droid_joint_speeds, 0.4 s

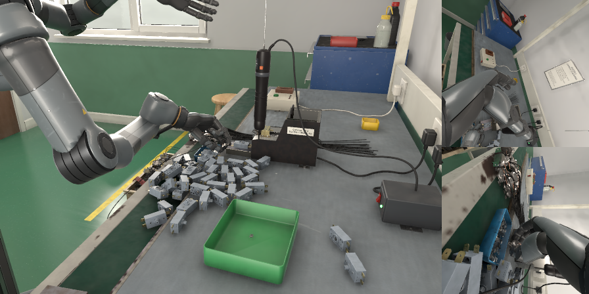R joints 16 23 -56 94 -36 -70 29, 559 -103 22, 41 -61 -67, 87 48 10, 19, tips 18 44 122, 26 79 125, 6 79 125, -13 40 67. L joints 45 62 -22 119 -124 56 -48, 578 36 431, 39 -91 -18, -82 -42 39, 96, tips 17 13 122, 29 -106 123, 6 -107 125, -18 -107 121. Torso joints 651. Camera 112 -948 431, 43 81 -39, 88 -47 0

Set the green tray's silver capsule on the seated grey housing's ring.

[-0.01, 0.01, 0.07, 0.15, 0.10, -0.04, -0.09, 0.96, 0.000, 0.000, 0.000, 0.000, 0.000, 0.000, 0.000, 0.000, 0.000, 0.000, 0.000, 0.000, 0.00, 0.00, 0.00, 0.00, 0.00, 0.00, 0.00, 0.00, 0.000, 0.000, 0.000, 0.000, 0.000, 0.000, 0.000, 0.000, 0.000, 0.000, 0.000, 0.000, 0.000]
